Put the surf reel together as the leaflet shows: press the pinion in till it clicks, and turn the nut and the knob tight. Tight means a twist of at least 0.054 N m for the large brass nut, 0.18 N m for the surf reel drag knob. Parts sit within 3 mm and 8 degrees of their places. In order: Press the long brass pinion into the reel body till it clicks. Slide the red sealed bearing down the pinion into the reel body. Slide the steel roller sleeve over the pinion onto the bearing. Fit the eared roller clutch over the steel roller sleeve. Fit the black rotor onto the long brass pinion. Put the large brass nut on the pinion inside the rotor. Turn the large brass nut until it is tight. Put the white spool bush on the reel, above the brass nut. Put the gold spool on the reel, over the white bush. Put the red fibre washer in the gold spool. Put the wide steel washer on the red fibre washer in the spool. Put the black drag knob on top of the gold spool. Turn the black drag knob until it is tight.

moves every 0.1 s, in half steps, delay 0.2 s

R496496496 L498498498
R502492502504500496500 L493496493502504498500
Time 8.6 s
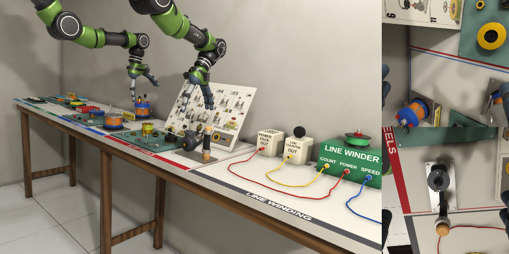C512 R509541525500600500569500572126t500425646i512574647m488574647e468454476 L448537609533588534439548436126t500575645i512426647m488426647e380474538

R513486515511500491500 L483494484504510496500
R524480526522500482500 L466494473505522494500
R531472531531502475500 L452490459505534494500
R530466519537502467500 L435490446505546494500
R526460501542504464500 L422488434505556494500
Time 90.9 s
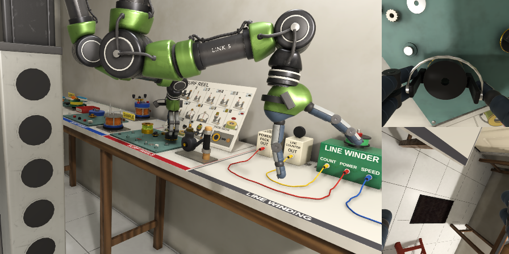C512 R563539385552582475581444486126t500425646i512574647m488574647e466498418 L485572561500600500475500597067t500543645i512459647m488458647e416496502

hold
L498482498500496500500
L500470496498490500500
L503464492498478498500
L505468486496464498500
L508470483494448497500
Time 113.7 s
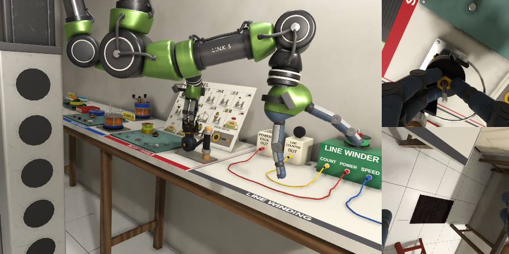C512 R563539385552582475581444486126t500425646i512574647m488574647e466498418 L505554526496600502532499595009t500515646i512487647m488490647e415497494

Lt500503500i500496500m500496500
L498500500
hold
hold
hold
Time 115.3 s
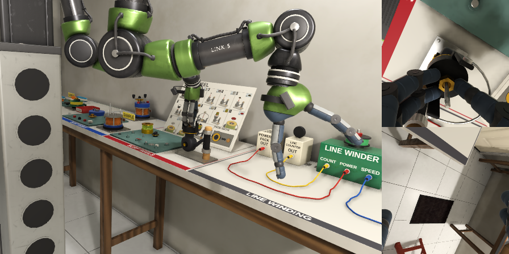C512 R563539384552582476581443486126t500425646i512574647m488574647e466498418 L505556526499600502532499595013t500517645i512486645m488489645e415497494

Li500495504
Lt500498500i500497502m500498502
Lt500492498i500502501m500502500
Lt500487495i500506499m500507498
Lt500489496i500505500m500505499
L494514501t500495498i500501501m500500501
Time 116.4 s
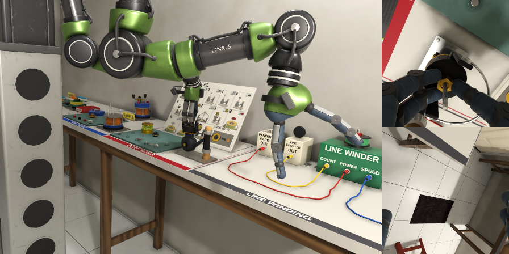C512 R564539385552582475581444486126t500425646i512574647m488574647e466499418 L505555526500600500532500595009t500515643i512486645m488491645e414497494

L487442489498508502500i500496502
L478464478494516503500
L461486462487530507500
L445498446481540508500
L436506438479546510500
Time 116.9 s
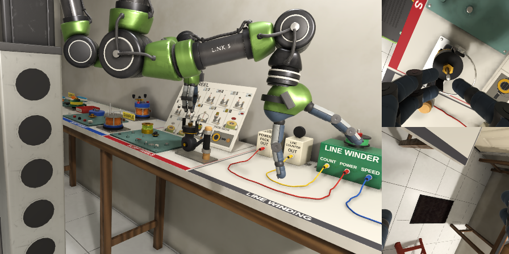C512 R563539385552582475581444486126t500425646i512574647m488574647e466498418 L503541525500600499534501594015t500517645i512484646m488485646e413497494

L434506435481548512500
L445506446485540511500
L458504460489530509500
L476504476491518505500
hold
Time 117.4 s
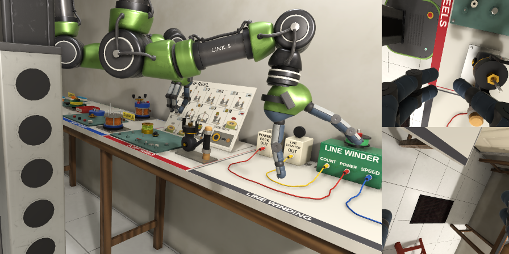C512 R563539385552582475581444486126t500425646i512574647m488574647e466498418 L491541512489599488563516576017t500518646i512483646m488484646e402499492

hold
hold
hold
Lt500501501i500498501m500498501
Lt500513504i500487504m500487504
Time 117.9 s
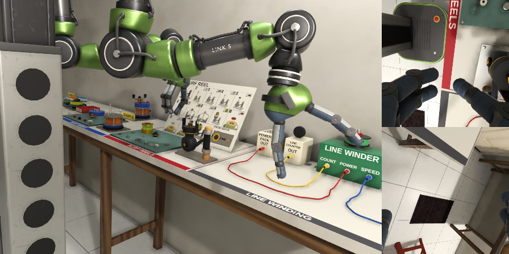C512 R563539385552582475581444486126t500425646i512574647m488574647e466498418 L488542509486598485568521570017t500518646i512483646m488484646e400499492

Lt500533505i500467505m500467505
Lt500547500i500454501m500454501
Lt500543496i500456496m500456496
Lt500527494
Li500487496
hold
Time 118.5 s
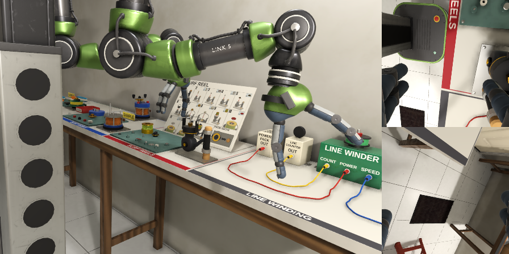C512 R563539385552582475581444486126t500425646i512574647m488574647e466498418 L488542509486598485568521570107t500563649i512439651m488440651e400499492

hold
L498510500
L498520502
L498532502
L500536502
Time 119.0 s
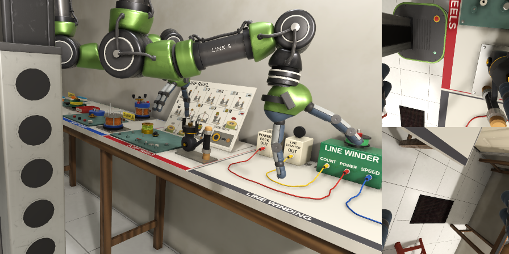C512 R563539385552582475581444486126t500425646i512574647m488574647e466498418 L488542509486598485568521570126t500575645i512426647m488427647e400499492

L500536502
L500532504
L496520516
L493510527
L497502532
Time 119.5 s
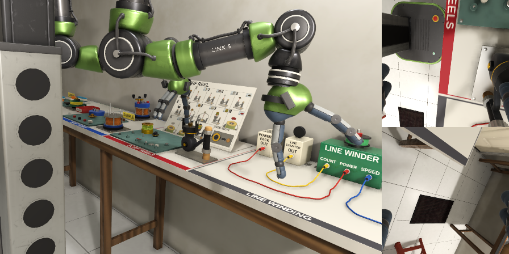C512 R563539385552582475581444486126t500425646i512574647m488574647e466498418 L488550510486598485568521570126t500575645i512426647m488427647e399499492

L505500529
L512498523t500504499
L516498518
L521498512t500505499
L524498504t500504498
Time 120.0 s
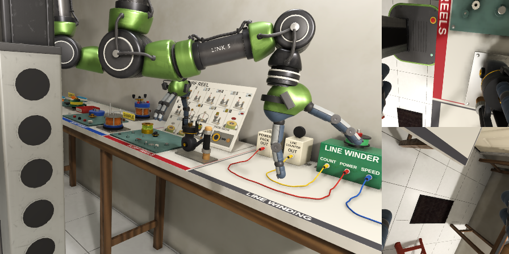C512 R563539385552582475581444486126t500425646i512574647m488574647e466498418 L488551516486598485568521571126t500572646i512426647m488427647e400499492

L522498498
L519500492
L515498485
L512498481t500499501
L506500478t500498501
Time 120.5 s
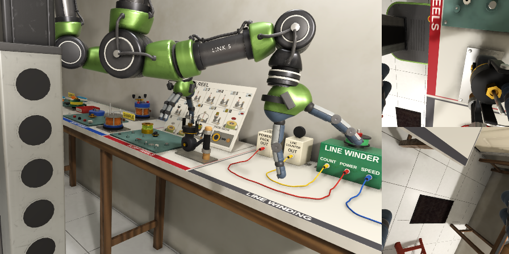C512 R563539385552582475581444486126t500425646i512574647m488574647e466498418 L493551517486598485568521571126t500578644i512426647m488427647e405498493

L500500478
L494500477t500496501
L486500479t500496502
L482500482t500496502
L477500488t500496502
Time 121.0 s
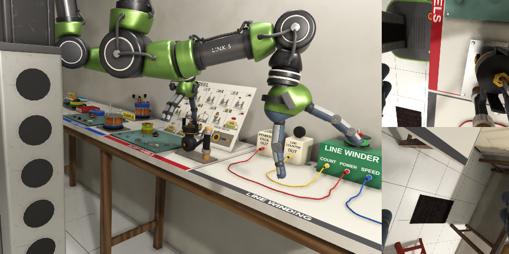C512 R563539385552582475581444486126t500425646i512574647m488574647e466498418 L495551512486598485568521570126t500577644i512426647m488427647e406498493

L474498496t500495502
L472500501
L471500511t500497501
L472500517
L482500522t500501499
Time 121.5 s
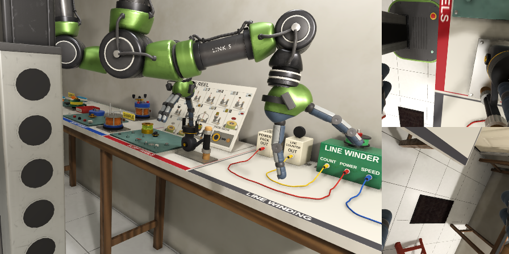C512 R564539385552582475581444486126t500425646i512574647m488574647e466498418 L492551509486598485569521569126t500573646i512426647m488427647e402499492

L488500521t500503499
L498498522
L502498522t500505499
L510498521t500505498
L514498517t500506497
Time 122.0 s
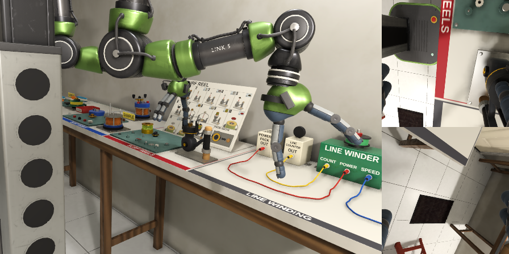C512 R563539385552582475581444486126t500425646i512574647m488574647e466498418 L488551513486598485568521570126t500571647i512426647m488427647e399499492

L519498512
L524498506t500505498
L524498498
L521500492
L515498485t500499500
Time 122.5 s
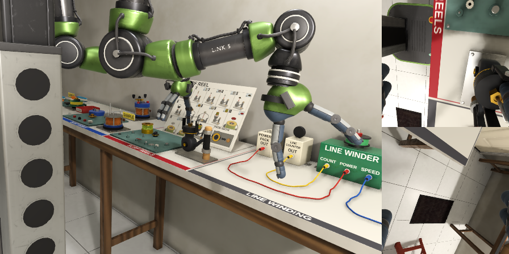C512 R563539385552582475581444486126t500425646i512574647m488574647e466498418 L491551517486598485567521571126t500577645i512426647m488427647e403499493

L512498481t500497501
L506500478
L500500478t500497501
L492500477
L486500479t500497502
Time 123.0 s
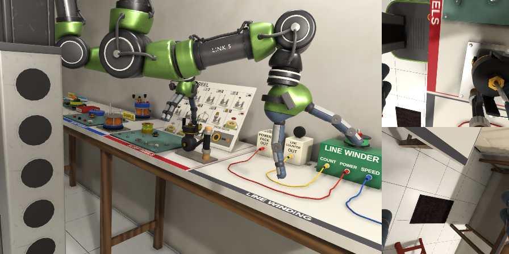C512 R563539385552582475581444486126t500425646i512574647m488574647e466498418 L495551514486598485568521571126t500578644i512426647m488427647e406498493

L482500482t500497502
L477500488t500495502
L474500496
L472500501t500495502
L471500511
